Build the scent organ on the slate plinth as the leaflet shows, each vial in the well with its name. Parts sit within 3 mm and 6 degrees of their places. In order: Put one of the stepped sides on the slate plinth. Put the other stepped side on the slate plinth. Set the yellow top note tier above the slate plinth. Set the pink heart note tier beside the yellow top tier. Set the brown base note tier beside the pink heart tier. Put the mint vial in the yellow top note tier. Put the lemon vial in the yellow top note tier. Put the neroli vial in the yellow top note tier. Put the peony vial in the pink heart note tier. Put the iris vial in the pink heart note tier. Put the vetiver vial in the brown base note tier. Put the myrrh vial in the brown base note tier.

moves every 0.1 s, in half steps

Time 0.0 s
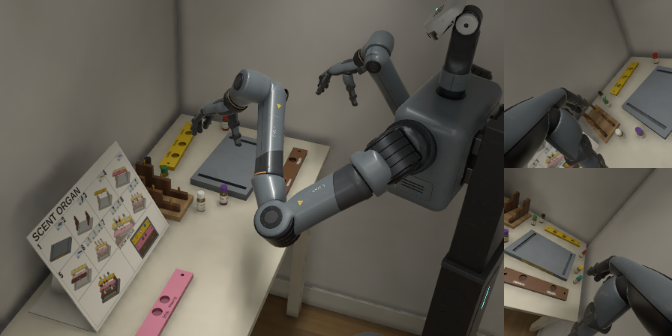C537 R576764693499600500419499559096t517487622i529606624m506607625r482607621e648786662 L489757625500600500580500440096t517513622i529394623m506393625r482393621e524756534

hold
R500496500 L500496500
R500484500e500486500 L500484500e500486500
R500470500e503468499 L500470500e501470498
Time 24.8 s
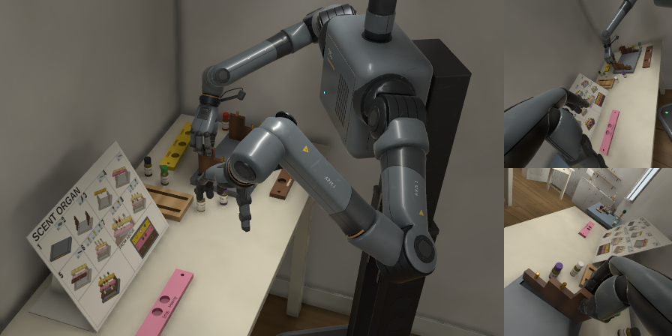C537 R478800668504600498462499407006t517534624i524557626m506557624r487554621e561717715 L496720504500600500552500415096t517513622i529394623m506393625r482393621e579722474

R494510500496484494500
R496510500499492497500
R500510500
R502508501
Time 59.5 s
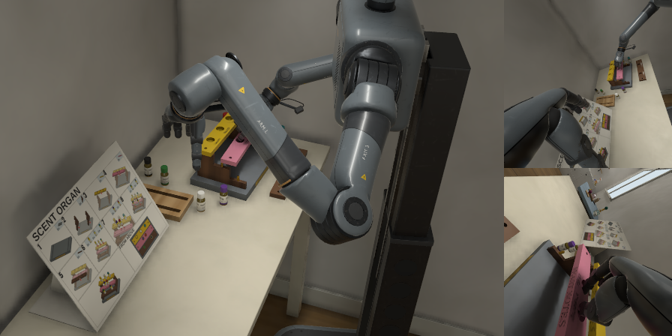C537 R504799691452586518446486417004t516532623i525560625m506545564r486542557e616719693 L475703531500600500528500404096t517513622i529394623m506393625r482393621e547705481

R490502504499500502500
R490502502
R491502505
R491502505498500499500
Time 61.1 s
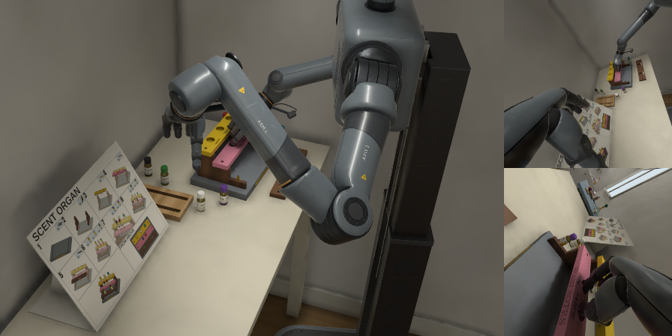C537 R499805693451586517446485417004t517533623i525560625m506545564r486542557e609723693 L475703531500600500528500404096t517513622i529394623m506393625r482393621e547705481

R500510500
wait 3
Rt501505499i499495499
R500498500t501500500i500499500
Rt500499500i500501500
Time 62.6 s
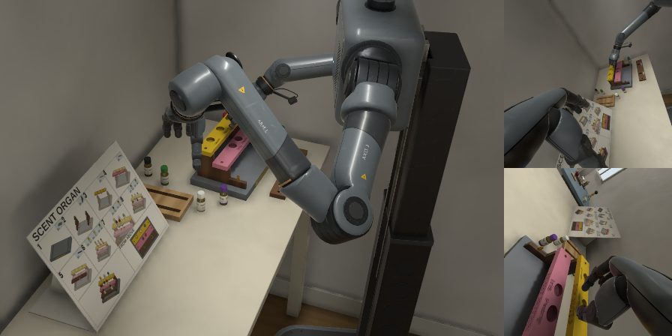C537 R498788694458588523431486429013t517526623i525567625m506545570r487540564e617723687 L476703531500600500528500404096t517513622i529394623m506393625r482393621e547705481

R460406559495556491500m500499504e472552434
R449412579493558491500e438556456
R445418590493560491500r500500501
R455426592492562492500
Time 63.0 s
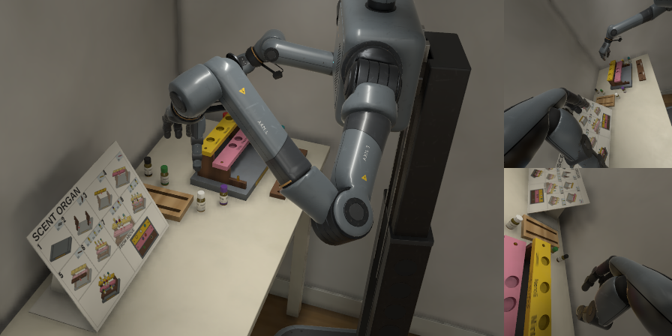C537 R490768710476592533407488465013t517526623i525567625m506544574r487540566e606734677 L475703531500600500528500404096t517513622i529394623m506393625r482393621e548705481

R473430590490566493500
R495440585489568495500
R513452577491566496500
R537466561491562496500
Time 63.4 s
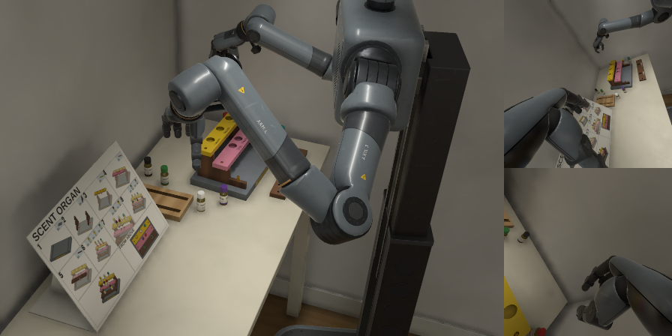C537 R489756729496595531402491515013t517526623i525567625m506544574r487540567e590740675 L475703531500600500528500404096t517513622i529394623m506393625r482393621e547705481

R553478544490554498500
R541490537494540500500
R519496532498522499500
R505500519498510499500
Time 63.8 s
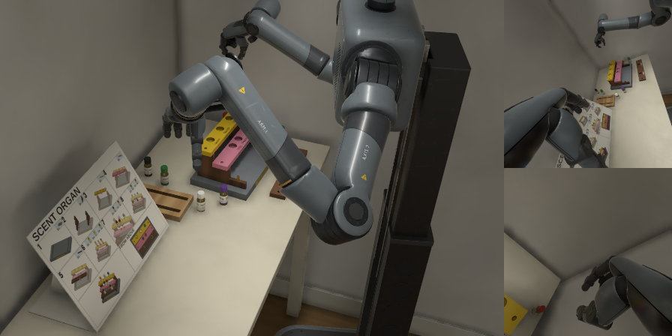C537 R498753737505597525411493544013t517526623i525567625m506544574r487540567e587741673 L476703531500600500528500404096t517513622i529394623m506393625r482393621e547705481

hold
hold
R500500500
hold
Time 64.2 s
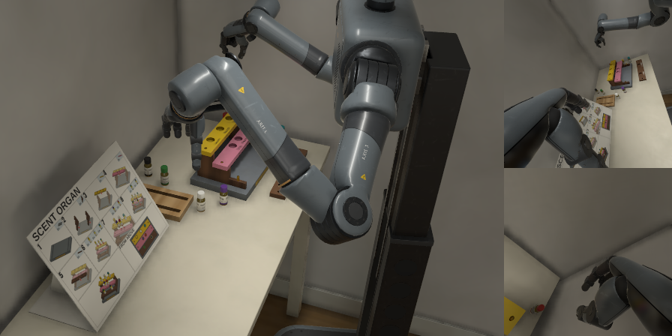C537 R498753738506597525411494546013t517526623i525567625m506544574r487540567e586741673 L475703531500600500528500404096t517513622i529394623m506393625r482393621e547705481

Re519490521
R500502500e539476547
Re547468559
R504502502500500500500e546462561
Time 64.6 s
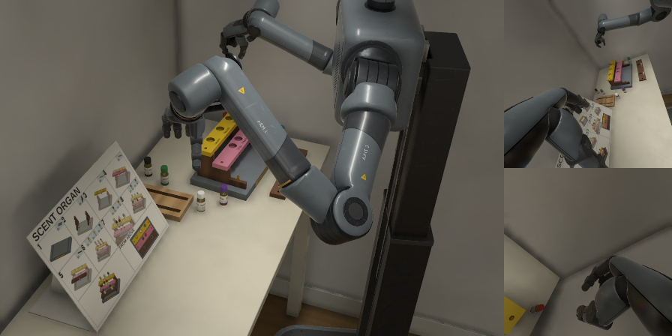C537 R497753738506597525411494546013t517526623i525567625m506544574r487540567e593737682 L475703531500600500528500404096t517513622i529394623m506393625r482393621e548705481

Re542458559
Re538452559
R500500500e530458547
Re514476523
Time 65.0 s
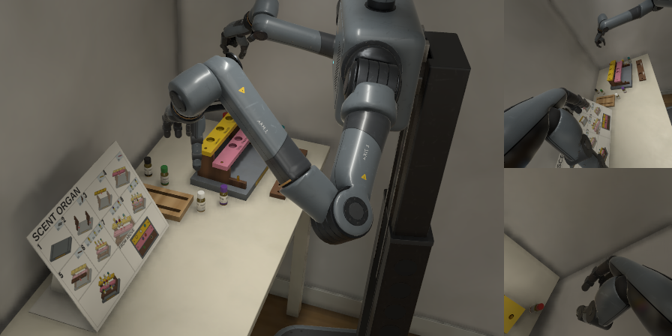C537 R498753738506597525411494545013t517526623i525567625m506544574r487540567e601727694 L475703531500600500528500404096t517513622i529394623m506393625r482393621e547705481

R500500500
hold
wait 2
Rt500499501i500502500m500500501
Rt500492502i501510502m500501510
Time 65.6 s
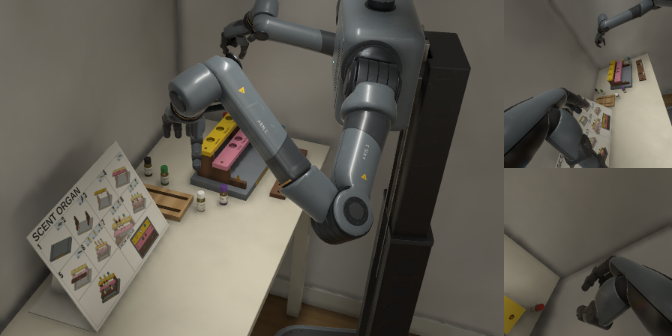C537 R498753738506597525411493545014t517525623i525568625m506544575r487540567e601726694 L475703531500600500528500404096t517513622i529394623m506393625r482393621e548705481

Rt500479502i502523502m500510530
Rt500469499i503532499m500539546
Rt500470497i502525497m500554540
Rt500480496i502517496m500551520
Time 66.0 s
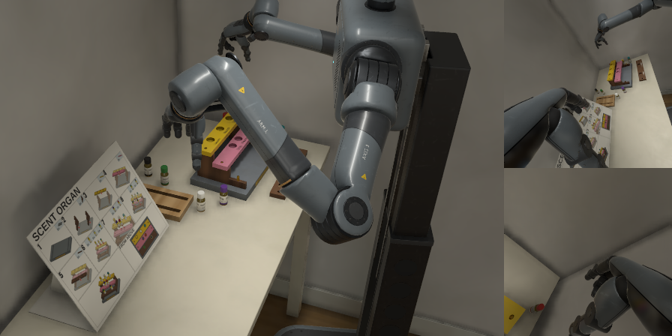C537 R498753738506597525411493545073t517497624i528598626m506575621r487540567e601726694 L475703531500600500528500404096t517513622i529394623m506393625r482393621e548705481

Rm500531503
Rm500514499
Rm500506499
Rt500508502i499494501m500498500
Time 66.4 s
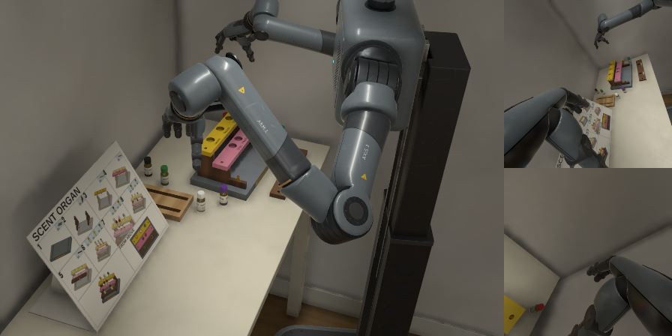C537 R498753738506597525411493545096t516488622i529606623m506606625r487540567e601726694 L475703531500600500528500404096t517513622i529394623m506393625r482393621e548705481

R500486500500504500500t500512502i499488501m500491500
R500468504498508499500i499485501m500488500
R497442518497518501500t500507501i499493500m500489500
R496428529495530502500t500505500i500495500m500495500
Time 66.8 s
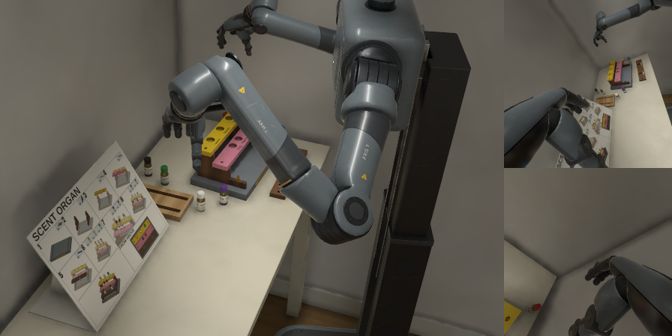C537 R498748739507597524413494549079t517499624i528592625m506596625r487540567e598726696 L475703531500600500528500404096t517513622i529394623m506393625r482393621e548705481

R510462517490544502500t500505500m500495500
R526512496490556502500t500502500m500499500
R542556477491562505500t500506500i500496500m500496499r500500498e503532456
R556584465491562507500t501500500i500499500m500499500r500499500e522534438
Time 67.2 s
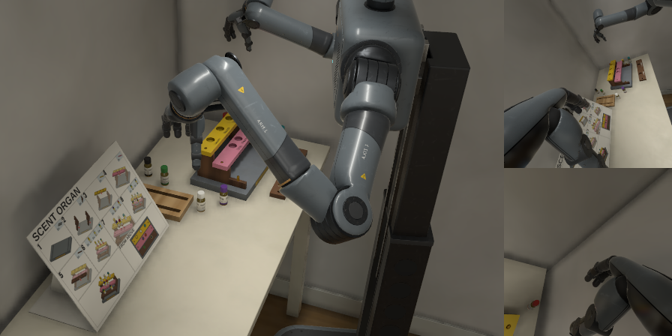C537 R503746739511599512441496581070t517504624i527589625m506591625r487540566e594731692 L475703531500600500528500404096t517513622i529394623m506393625r482393621e548705481

R564602462492558508500t500504500i500498500m500498500r500500499e534532425
R568606463493552506500t500499500i500502500r500500501e538524420
R569604466496546505500e542514422
R571602465496542505500e543508423
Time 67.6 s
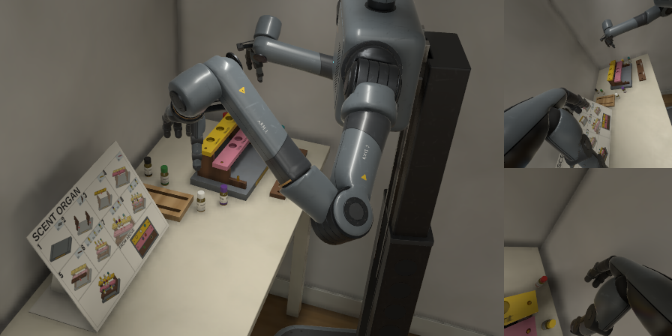C537 R517769731509600503478499598068t517505624i527589625m506589625r487540566e602736675 L475703531500600500528500404096t517513622i529394623m506393625r482393621e547705481

R576598463496538505500e550496432
R584592461498534506500e561482454
R588586457498530506500e569470470
R586582450498526506500e568464483
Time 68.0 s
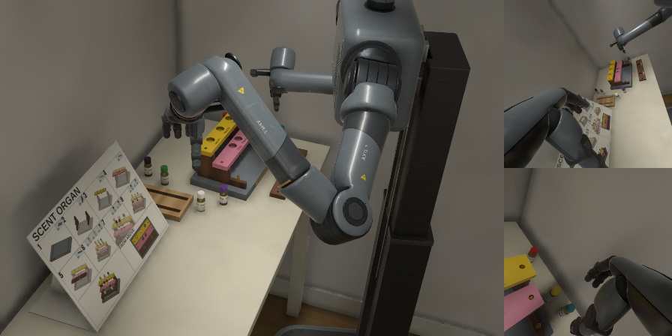C537 R535789723505600499505501600068t517505624i527590625m506589625r487540567e615733664 L475704531500600500528500404096t517513622i529394623m506393625r482393621e547705481

R582584444498526504500e557464483
R572586442498526504500e541470489
R550590454498526506500e513492490
R529594473500524504500e487512495
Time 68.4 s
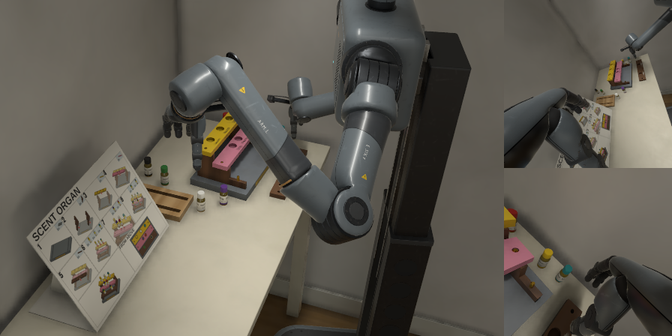C537 R550808711501600497524502597068t517505624i527590625m506589625r487540567e623727661 L476703531500600500528500404096t517513622i529394623m506393625r482393621e548705481

R512576488498518504500e478516501
R503548497499512502500e483510515
R502524501e491504516
hold
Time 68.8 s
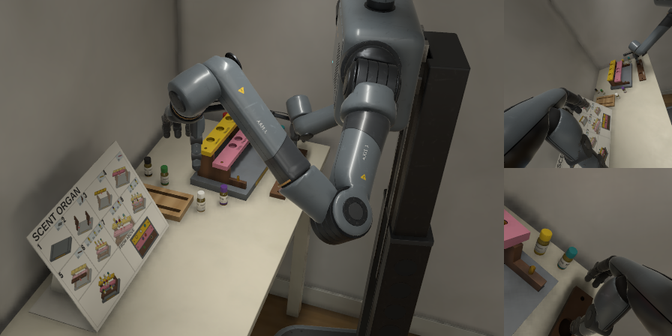C537 R551820709499600497534503594068t517505624i527590625m506589625r487540567e620730663 L475703531500600500528500404096t517513622i529394623m506393625r482393621e548705481

hold
hold
R496504498
R494512498
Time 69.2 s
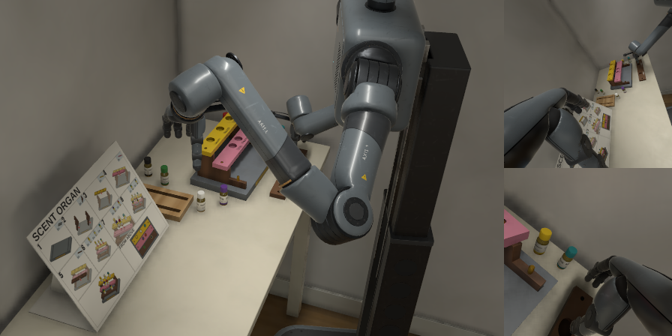C537 R551821709499600497534503594068t517505624i527590625m506589625r487540567e620730663 L476703531500600500528500404096t517513622i529394623m506393625r482393621e548705481

R496526498499500502500
R499536502
R499530502
R500520500
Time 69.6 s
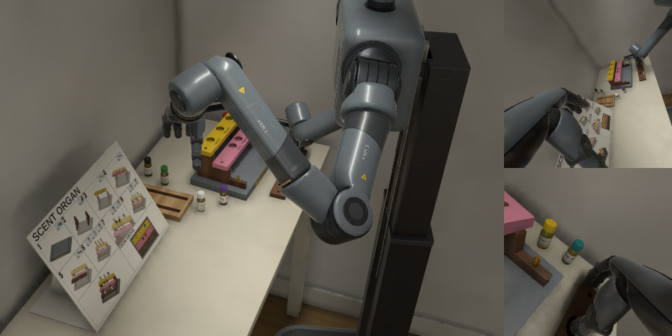C537 R551826709498600497534504594068t517505624i527590625m506589625r487540567e617732663 L475703531500600500528500404096t517513622i529394623m506393625r482393621e548705481

R500510500
hold
R500500500
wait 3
R500502500
hold
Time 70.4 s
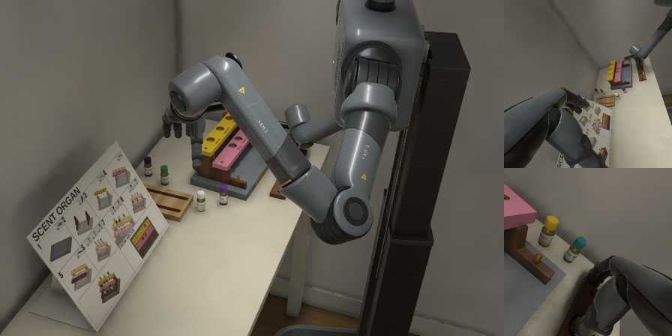C537 R551828709498600497534504594068t517505624i527590625m506589625r487540567e616732663 L475703531500600500528500404096t517513622i529394623m506393625r482393621e548705481

R500500500
Rt500499500
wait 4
Ri500499500
Rt500504500i500495500m500495500
hold
Ri500495500m500495500
Rt500504500i500495500m500495500
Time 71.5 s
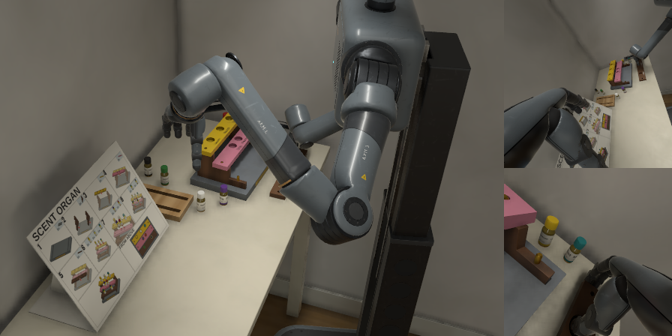C537 R551828709498600497534504594062t517506624i527585625m506585625r487540567e616732663 L475703531500600500528500404096t517513622i529394623m506393625r482393621e548705481

Rt500504500i500495500m500499500
Rt500504500i500501500m500501500
Rt500504500i500502500
Rt500504500
Rt500505500
hold
Rt500505500
Rt501506500i500497500m500497500
Rt501515499i499492500m500492499r500500497
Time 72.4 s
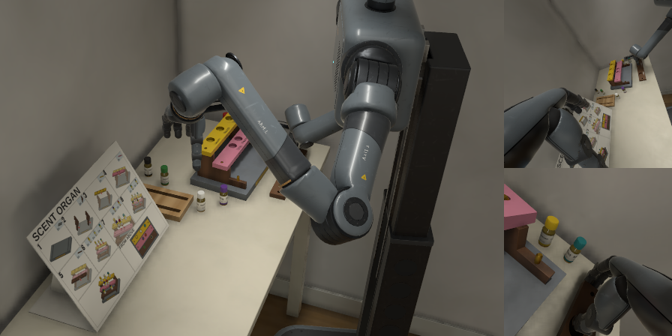C537 R551828709498600497534504594056t516512624i527584625m506584625r487540567e616732663 L475703531500600500528500404096t517513622i529394623m506393625r482393621e548705481

Rt502524496i499487499m500488498
Rt502525496m500488498r500500497
Rt502526495i499487498m500487497r500500497
Rr500500497
Ri499487499r500500497
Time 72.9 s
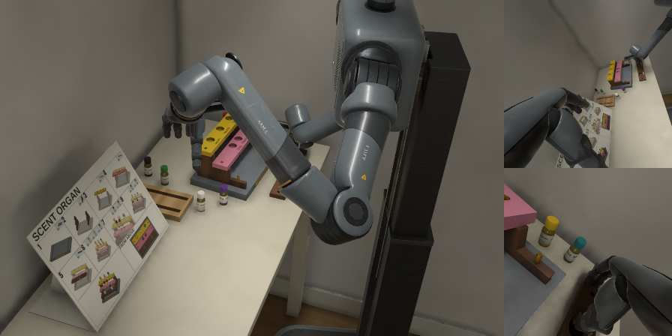C537 R551828709498600496534504594053t516513624i527583625m506583624r487540562e616732663 L475703531500600500528500404096t517513622i529394623m506393625r482393621e548705481

Rr500500497
R500496500
R500490500r500501497
R498472499
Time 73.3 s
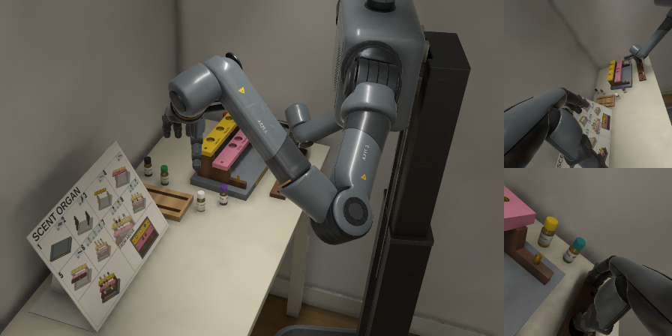C537 R551827709498600497534504594053t516513624i527583625m506583624r487540559e617732663 L475703531500600500528500404096t517513622i529394623m506393625r482393621e547705481

R496450498
R485432500500504500500r500501499
R470420500500506500500
R444426498500506500500e480512507
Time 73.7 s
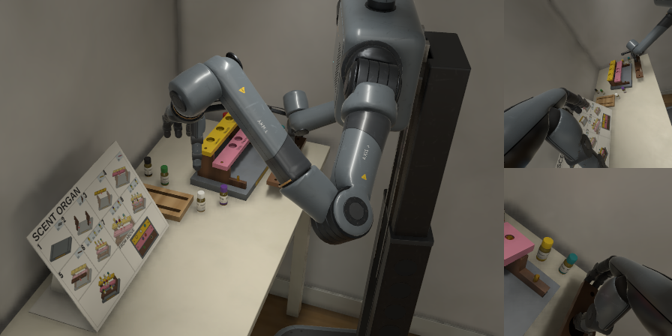C537 R548814709498600497536503593053t516513624i527583625m506583624r487542557e619731661 L476703531500600500528500404096t517513622i529394623m506393625r482393621e547705481

R423444498498506499500e451528514
R413468500498506499500e434534513
R421490501e433532511
R444504500500502500500e449522509
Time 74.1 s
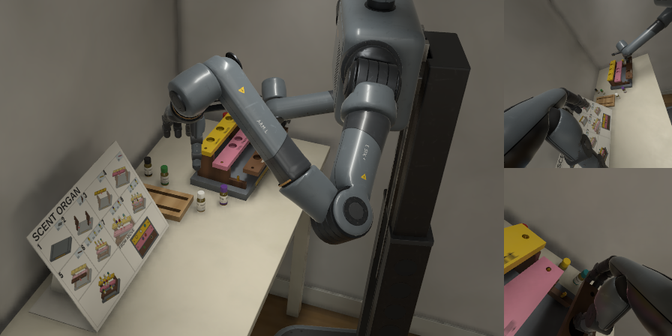C537 R531806709498600497539504592053t516513624i527583625m506583624r487542557e607737664 L475703531500600500528500404096t517513622i529394623m506393625r482393621e548705481

R472512499500502500500
R494512500
R500506500
R500502500
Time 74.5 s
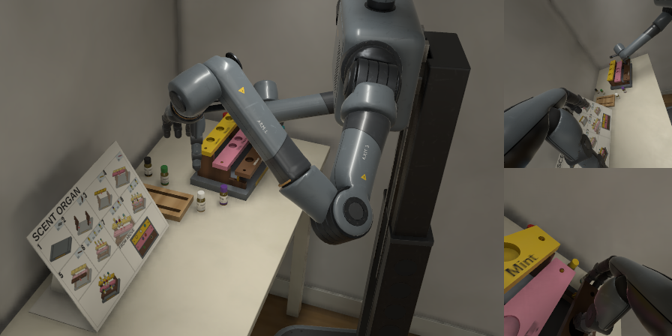C537 R527808709498600497540503591053t516513624i527583625m506583624r487542557e603739665 L476703531500600500528500404096t517513622i529394623m506393625r482393621e548705481

hold
hold
hold
hold
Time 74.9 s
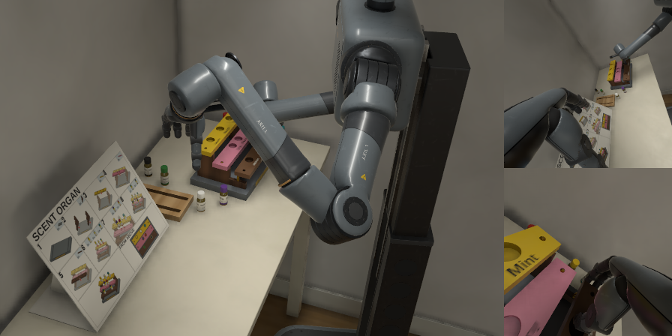C537 R527808709498600497540503591053t516513624i527583625m506583624r487542557e602739665 L475703531500600500528500404096t517513622i529394623m506393625r482393621e548705481

R499502502497500501500
R497504503
R491506505
R489508506497502501500
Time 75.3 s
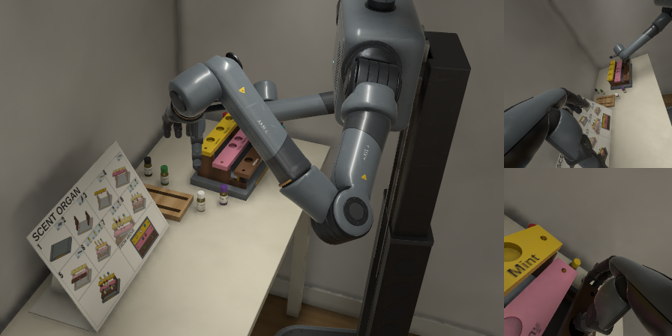C537 R526809709498600496540504591053t516513624i527583625m506583624r487542557e601739665 L476703531500600500528500404096t517513622i529394623m506393625r482393621e548705481

R486508507
R487508505
R491506505499500502500
R494504504
